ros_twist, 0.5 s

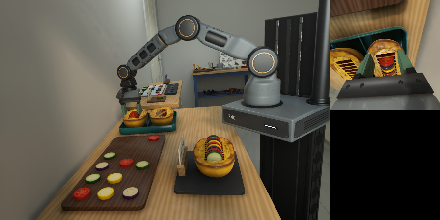R 431 -439 950, 3 3 -100, 78 -63 1, 58. Base. Camera 902 586 1253, -52 -81 -27, -82 56 -10

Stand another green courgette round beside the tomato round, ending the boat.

twist: {linear: {x: 0.181, y: 0.180, z: 0.032}, angular: {x: 0.55, y: -0.45, z: 0.00}}
gripper: {position: 0.058}
cmd_vel: {linear: {x: 0.000, y: 0.000}, angular: {z: 0.000}}
